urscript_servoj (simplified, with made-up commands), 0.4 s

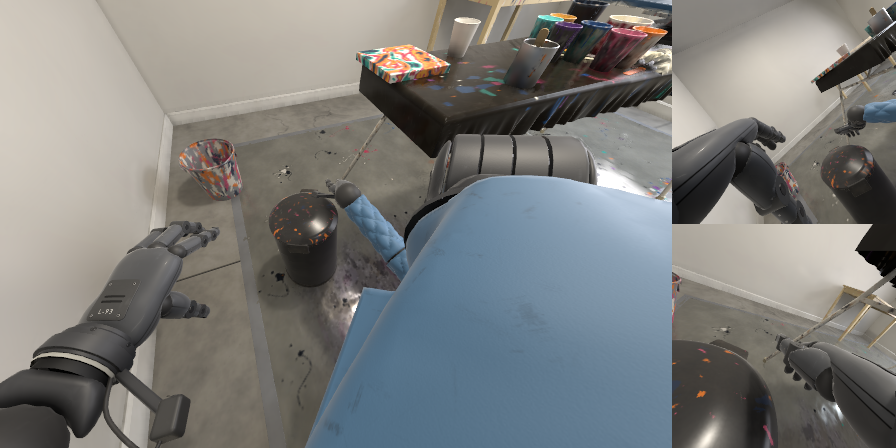R joints 16 9 35 105 -13 -61 57, 492 -594 380, 24 -9 -97, 19 -97 14, 0, tips 67 95 79, 27 81 105, 6 85 111, -16 79 105. L joints 70 13 -58 128 32 -63 22, 514 -128 673, 19 -48 -85, -36 77 -52, 96, tips 17 13 122, 29 -106 123, 6 -107 125, -18 -107 121. Torso joints 7. Camera 272 -70 985, 24 -56 -79, -92 -39 0
right: servoj([0.2858, 0.1593, 0.6076, 1.8294, -0.2323, -1.0715, 0.9897])
right: rq_move(255)
right: set_thumb([0.067, 0.095, 0.079])
right: set_index([0.027, 0.081, 0.105])
right: set_middle([0.006, 0.085, 0.111])
right: set_ring([-0.016, 0.079, 0.105])
left: servoj([1.2303, 0.2293, -1.0133, 2.2298, 0.5640, -1.0968, 0.3812])
left: rq_move(0)
left: set_thumb([0.017, 0.013, 0.122])
left: set_index([0.029, -0.106, 0.123])
left: set_middle([0.006, -0.107, 0.125])
left: set_ring([-0.018, -0.107, 0.121])
set_torso([0.007])

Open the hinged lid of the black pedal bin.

right: servoj([0.2502, 0.2115, 0.4951, 1.6793, -0.2932, -0.9617, 1.1795])
right: set_thumb([0.066, 0.095, 0.079])
right: set_index([0.028, 0.081, 0.105])
left: servoj([1.2246, 0.2064, -1.0284, 2.2045, 0.5479, -1.0778, 0.3738])
